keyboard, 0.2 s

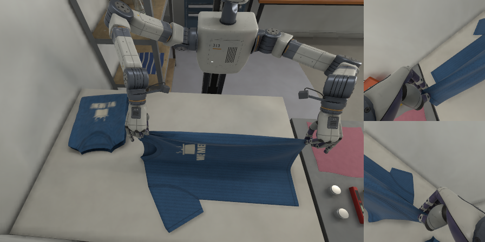R -159 630 349, 0 100 0, -7 0 -100, 0, tips 16 32 123, 21 47 125, 3 47 125, -12 47 122, -28 85 110. L 465 629 301, 0 100 0, 7 0 100, 0, tips 16 -32 123, 21 -47 124, 4 -44 124, -12 -46 122, -28 -86 110. Base. Camera 1641, -2 84 54, 100 2 0

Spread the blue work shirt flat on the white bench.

R> a1 r17 s19 L> a1 r17 s18
